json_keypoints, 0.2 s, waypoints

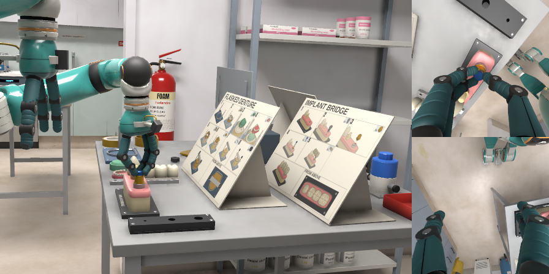R 323 -184 256, 0 0 -100, 0 100 0, 126, tips 0 -75 146, 12 74 147, -12 74 147. L 465 152 109, 4 4 -100, -78 -62 -6, 6, tips 0 12 145, 12 -12 146, -12 -11 146. Base. Camera 527 -964 398, 9 98 -18, 100 -8 5
{"right": {"points": [322.8, -184.1, 376.4, 323.0, -257.2, 256.4, 323.0, -111.1, 256.3], "thumb": [0.0, -74.9, 145.6], "index": [11.5, 73.6, 146.7], "middle": [-11.5, 73.6, 146.7]}, "left": {"points": [460.3, 147.7, 228.6, 454.8, 144.3, 108.1, 475.5, 160.7, 109.6], "thumb": [0.0, 12.0, 144.7], "index": [11.5, -12.2, 146.4], "middle": [-11.5, -10.9, 146.5]}, "base": [0.0, 0.0, 0.000]}

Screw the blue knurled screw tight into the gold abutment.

{"right": {"points": [322.9, -184.3, 376.1, 323.1, -257.4, 256.2, 323.0, -111.3, 256.1]}, "left": {"points": [458.6, 149.1, 228.6, 455.3, 148.5, 108.3, 473.7, 156.3, 109.4], "thumb": [0.0, -5.4, 135.8], "index": [11.5, 3.0, 140.1], "middle": [-11.5, 3.4, 139.4]}, "base": [-0.1, 0.1, 0.000]}
